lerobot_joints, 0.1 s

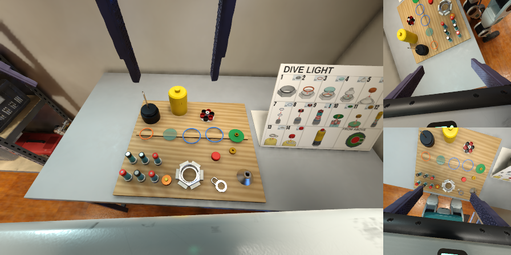R joints 127 9 -90 85 -54 98 -101, 372 19 1167, 0 0 -100, 0 -100 0, 128. L joints 40 97 -15 113 -57 91 -85, 350 358 1102, 16 -39 -91, -91 30 -29, 128. Torso joints 365. Base. Head -2 55. Camera 142 -2 1323, 57 -2 -82, -4 -100 0
{"right_j1.pos": 126.6, "right_j2.pos": 8.8, "right_j3.pos": -90.5, "right_j4.pos": 85.2, "right_j5.pos": -54.2, "right_j6.pos": 97.6, "right_j7.pos": -101.2, "right_grip.pos": 100, "left_j1.pos": 39.5, "left_j2.pos": 97.4, "left_j3.pos": -15.0, "left_j4.pos": 113.5, "left_j5.pos": -56.9, "left_j6.pos": 91.5, "left_j7.pos": -84.8, "left_grip.pos": 100, "t1.pos": 364.9, "forward.pos": 0.0, "left.pos": 0.0, "turn_left.pos": 0.0, "pan.pos": -2.0, "tilt.pos": 54.9}

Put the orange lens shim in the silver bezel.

{"right_j1.pos": 126.6, "right_j2.pos": 8.8, "right_j3.pos": -90.5, "right_j4.pos": 85.4, "right_j5.pos": -54.2, "right_j6.pos": 97.5, "right_j7.pos": -101.2, "right_grip.pos": 100, "left_j1.pos": 43.4, "left_j2.pos": 90.0, "left_j3.pos": -21.7, "left_j4.pos": 113.2, "left_j5.pos": -61.0, "left_j6.pos": 88.3, "left_j7.pos": -68.1, "left_grip.pos": 100, "t1.pos": 365.5, "forward.pos": 0.0, "left.pos": 0.0, "turn_left.pos": 0.0, "pan.pos": -1.9, "tilt.pos": 54.9}
